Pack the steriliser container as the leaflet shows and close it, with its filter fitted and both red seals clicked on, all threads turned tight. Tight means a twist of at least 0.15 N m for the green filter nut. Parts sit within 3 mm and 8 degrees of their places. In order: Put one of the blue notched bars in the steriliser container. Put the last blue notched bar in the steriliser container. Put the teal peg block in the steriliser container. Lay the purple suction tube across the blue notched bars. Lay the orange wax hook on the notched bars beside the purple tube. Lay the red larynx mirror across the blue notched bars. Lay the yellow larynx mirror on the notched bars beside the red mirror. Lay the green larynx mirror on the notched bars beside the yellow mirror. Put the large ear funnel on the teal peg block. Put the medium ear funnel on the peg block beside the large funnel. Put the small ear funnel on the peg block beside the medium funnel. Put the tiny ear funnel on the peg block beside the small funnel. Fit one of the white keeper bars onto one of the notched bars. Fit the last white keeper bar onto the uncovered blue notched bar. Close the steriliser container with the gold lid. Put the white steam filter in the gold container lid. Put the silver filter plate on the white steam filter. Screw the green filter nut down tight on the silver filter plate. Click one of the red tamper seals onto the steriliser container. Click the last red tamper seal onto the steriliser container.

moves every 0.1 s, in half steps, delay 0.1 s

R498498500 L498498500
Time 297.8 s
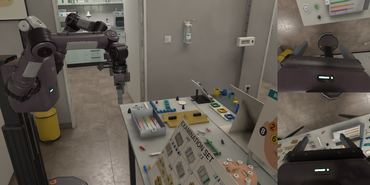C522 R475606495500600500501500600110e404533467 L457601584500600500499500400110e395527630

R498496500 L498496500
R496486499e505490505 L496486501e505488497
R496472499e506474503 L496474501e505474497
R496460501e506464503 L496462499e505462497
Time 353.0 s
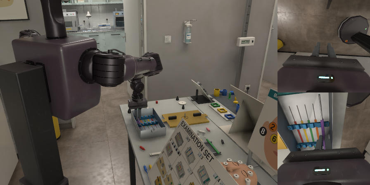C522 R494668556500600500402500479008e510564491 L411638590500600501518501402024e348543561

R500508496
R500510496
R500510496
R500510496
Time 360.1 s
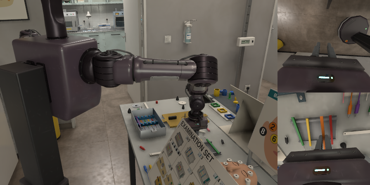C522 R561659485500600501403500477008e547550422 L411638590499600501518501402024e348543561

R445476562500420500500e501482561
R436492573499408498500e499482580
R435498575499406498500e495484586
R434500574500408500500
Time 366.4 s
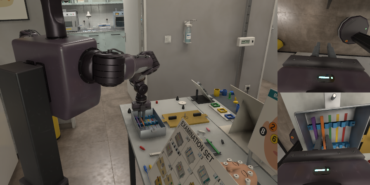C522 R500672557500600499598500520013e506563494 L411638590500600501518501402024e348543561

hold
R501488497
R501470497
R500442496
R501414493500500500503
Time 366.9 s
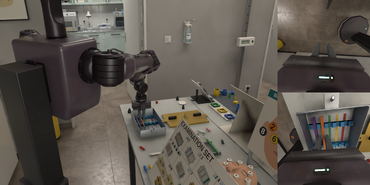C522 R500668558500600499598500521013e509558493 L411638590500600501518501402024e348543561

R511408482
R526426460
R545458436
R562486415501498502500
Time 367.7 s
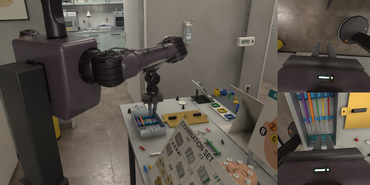C522 R519651531500600500598500522016e537544466 L411638590499600501517501402024e348543561

R571506400e539490416
R571508400500498500500e533492413
R571506400e531510403
R571506400e525518399
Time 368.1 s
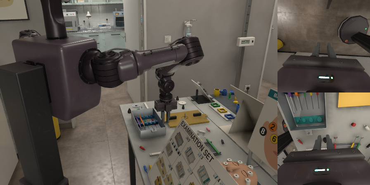C522 R535653510500600500597500523016e545543444 L411638590500600500518501402024e348544561

R572508402e515522403
R570510402500498500500e506520407
R558514419e501514429
R540516442e499518454
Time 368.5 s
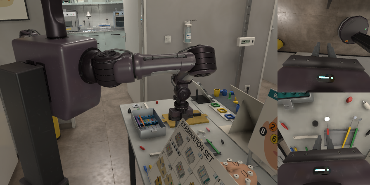C522 R551655489500600500597500524016e547547423 L411638590499600501518501402024e348544561

R523516468e501518478
R509518487
R500512500
R498504501
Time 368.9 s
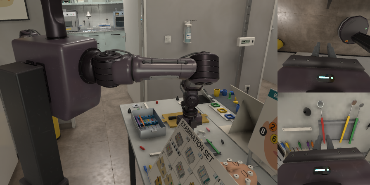C522 R555659483500600500597500524016e547550420 L411638590499600501518501402024e348543561

hold
hold
hold
hold
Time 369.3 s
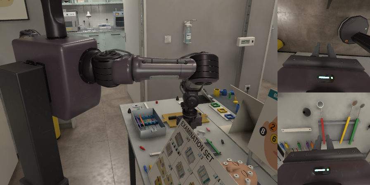C522 R555659483500600500597500524016e547550420 L411638590499600501518501402024e348543561

R498498501
hold
hold
hold
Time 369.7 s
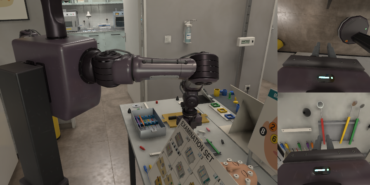C522 R555659483500600500597500524016e547550421 L411638590499600501518501402024e348543561

R497516497
R494534496
R494544496
R497544499
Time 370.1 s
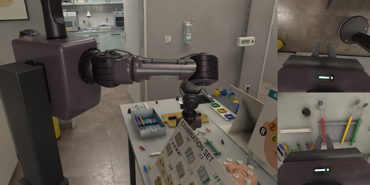C522 R554664483500600500597500524016e547552423 L411638590499600501518501402024e348543561

R499536498e500524520
R497526499e499522513
R497516499e500514509
R499508498
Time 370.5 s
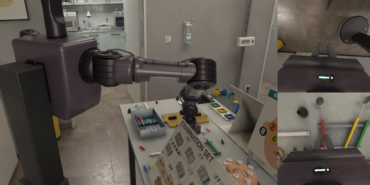C522 R554672483500600500597500524016e547556425 L411638590499600501518501402024e348543561

hold
hold
R499498498500500500484
hold
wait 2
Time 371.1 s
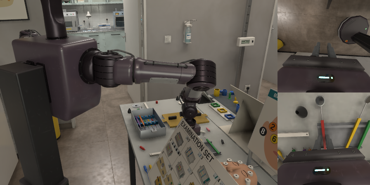C522 R554673483500600500597500524016e547557425 L411638590499600501518501402024e348543561

hold
hold
hold
hold
R499466498
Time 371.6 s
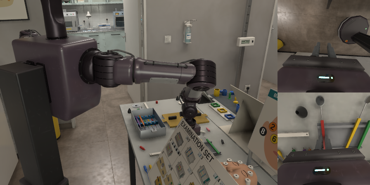C522 R554673483500600500597500524008e547557425 L411638590499600501518501402024e348543561

R497434499
R495414504500506500500
R489412514500516500500
R478436530498546501500
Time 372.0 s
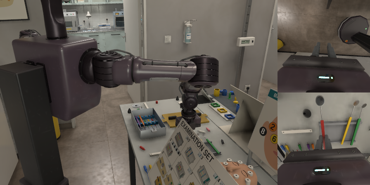C522 R553656485500600501598500519008e547551419 L411638590499600501518501402024e348543561

R466466546498578501500
R460486558498592501500
R459492560500594500500e502506563
R459494560500594500500e498506564
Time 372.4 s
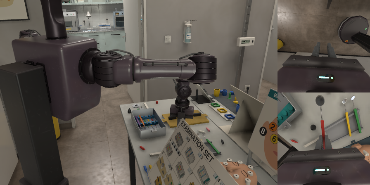C522 R546651497500600499590500456008e547552429 L411638590499600501518501402024e348543561

R458494558500594500500
R458494557500594500500
R458494558502594499500
R459494560502596499500
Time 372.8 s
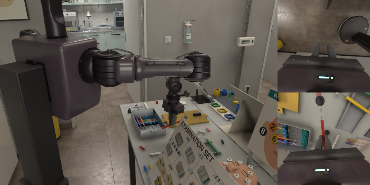C522 R537650510500600500539500408008e546555441 L411638590499600501518501402024e348543561

R458494558500596500500e484510567
R458494558500594500500e480494573
R458492558500594500500e477490570
R458492558500596500500e472498570
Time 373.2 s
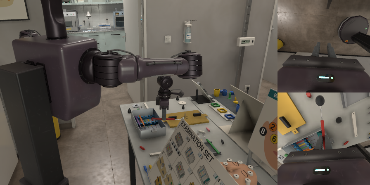C522 R528649524500600500468500405008e542555455 L411638590499600501518501402024e348543561

R458494558500594500500e467488572
R458494558501594502500e464478571
R462492557502592499500e461478564
R468494545500578500500e465496553
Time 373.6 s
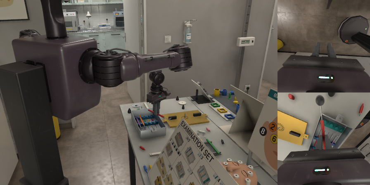C522 R519648537500600500414500449008e535552470 L411638590499600500518501402024e348544561

R476494535500558500500e469500543
R484498518500538500500e477498528
R493498508502520499500e488496517
R498498501503508501500e496498511
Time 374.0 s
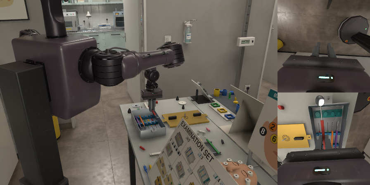C522 R515648543501600500402501478008e530551476 L411638590499600501518501402024e348543561

hold
R501498497500500500500
hold
hold
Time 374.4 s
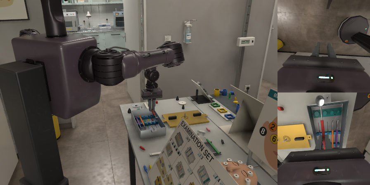C522 R515647543500600500402500479008e530550476 L411638590499600501518501402024e348542561

hold
hold
R501498493
hold
hold
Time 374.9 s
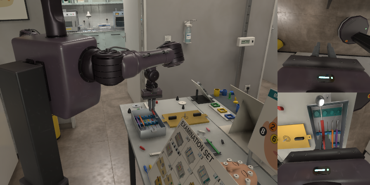C522 R515647543500600500402500479008e530550475 L411638590500600501518501402024e348542561

hold
B503498500
B510491501
B517484501
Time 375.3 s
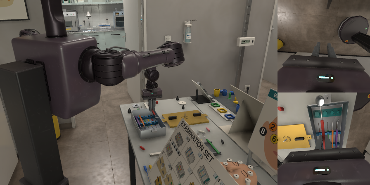C522 R515647543501600500402501479008e533550476 L411638590500600501518501402024e351542562

B518482501
B511489500
hold
hold
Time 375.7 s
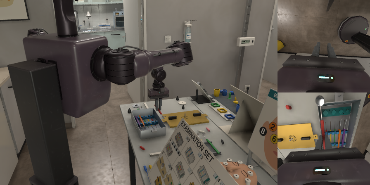C522 R527649545499600500402499479008e540550477 L423638592499600500518501402024e357542563

hold
hold
hold
hold
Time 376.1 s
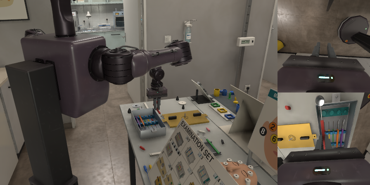C522 R522647545501600500402501479008e539550478 L418638591500600501518501402024e357542563

hold
hold
hold
R489502514 L496498495
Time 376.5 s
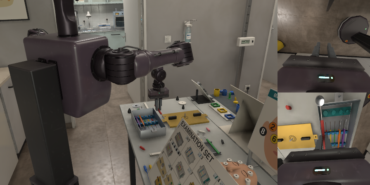C522 R524648545500600500402500479008e539550477 L420638592499600501518501402024e357542563

R486514533
R483522549
R480524557502502499500
R478520549
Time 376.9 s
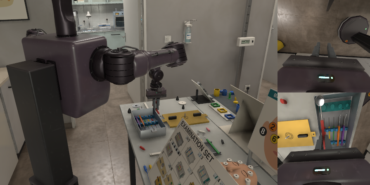C522 R520651554500600500402500479008e530554487 L420638592500600501518501402024e357542563

R483514536
R490510518
R497508503
hold
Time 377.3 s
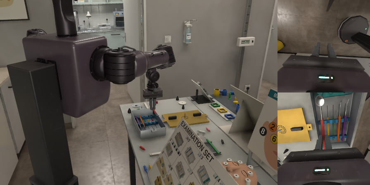C522 R517655561501600500402501480008e523557492 L420638592500600501518501402024e357542563

hold
hold
hold
R500510496
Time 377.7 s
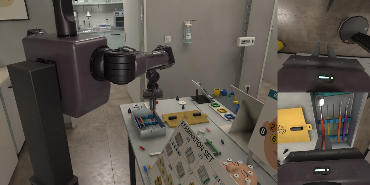C522 R518655561501600501402501480008e523557492 L420638592499600501518501402024e357542563

R501524497500498500500
R501532497
R501532497
R500532496
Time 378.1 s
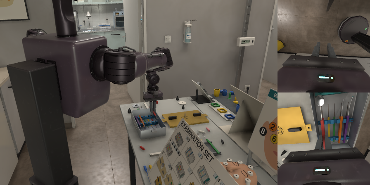C522 R518661561500600500402500479008e520561493 L420638592500600501518501402024e357542563

R500532496
R498526495
R498518495
R500510496
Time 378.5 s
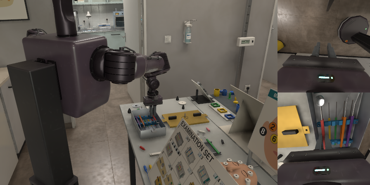C522 R517667561500600500402501479008e518565494 L420638592500600501518501402024e357542563

R500506496
hold
hold
hold
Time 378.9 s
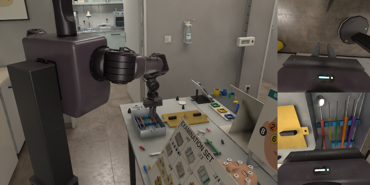C522 R518669561501600500402501479008e517566494 L420638592500600501518501402024e357542563

hold
hold
R501496493
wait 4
R500500496499500503500
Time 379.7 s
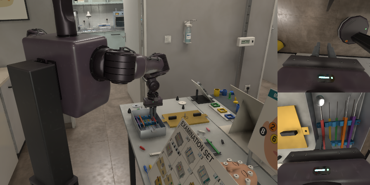C522 R518669561501600500402501479008e518566494 L420638592500600501518501402024e357542563

R500504496
R500508496
R499508494
R499508494
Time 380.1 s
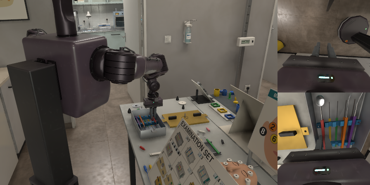C522 R518670561499600500402499479008e516567494 L420638592500600501518501402024e357542563

R499510494
R499510494
hold
R500496496
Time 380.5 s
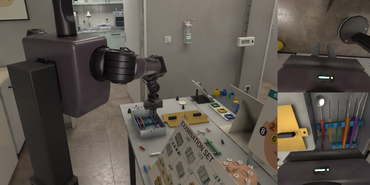C522 R518672561499600500402499479008e514568495 L420638592500600501518501402024e357542563

hold
hold
R499498494
hold
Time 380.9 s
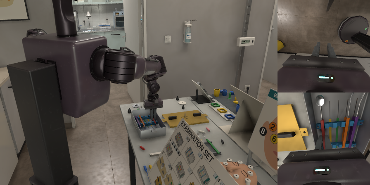C522 R518672561499600500402499479008e515568494 L420638592499600501518501402024e357542563

hold
R499498494500500500510
R502498495502500499505
hold
hold
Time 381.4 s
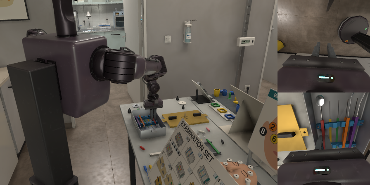C522 R518672561500600500402500479008e516568494 L420638592500600501518501402024e357542563

hold
R499498494
R499494494
R499478494
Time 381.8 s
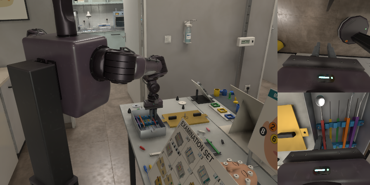C522 R518672561500600501402500479013e516568494 L420638592500600501518501402024e357542563

R499458494500500500503
R499428494
R504408489
R518416472
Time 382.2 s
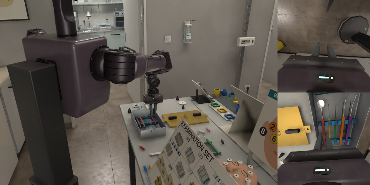C522 R518658561500600501402500479016e524559491 L420638592500600501518501402024e357542563

R536440449498502501500
R558470424499506503500e570476440
R573494408500506500500e572486426
R578506401500506500500e566496418
